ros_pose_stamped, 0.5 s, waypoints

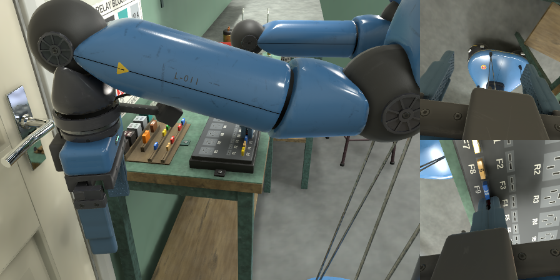R 325 -232 866, 0 1 -100, 97 -26 0, 4. L 558 172 988, 0 0 -100, 0 -100 0, 94. Base. Camera 438 538 1303, -2 -86 -51, -100 5 -4
right_pose: {position: {x: 0.3254, y: -0.2316, z: 0.8663}, orientation: {x: -0.793, y: -0.609, z: -0.002, w: 0.003}}
right_gripper: {position: 0.0039}
left_pose: {position: {x: 0.5581, y: 0.1717, z: 0.9878}, orientation: {x: 1.000, y: 0.000, z: 0.000, w: 0.000}}
left_gripper: {position: 0.0940}
base: {forward: 0.0000, left: 0.0000, turn_left: 0.000}

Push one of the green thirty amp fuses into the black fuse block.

right_pose: {position: {x: 0.3257, y: -0.2317, z: 0.8698}, orientation: {x: -0.793, y: -0.609, z: -0.001, w: 0.002}}
right_gripper: {position: 0.0159}
left_pose: {position: {x: 0.5580, y: 0.1717, z: 0.9877}, orientation: {x: 1.000, y: 0.000, z: 0.000, w: 0.000}}
base: {forward: -0.0001, left: 0.0000, turn_left: 0.000}
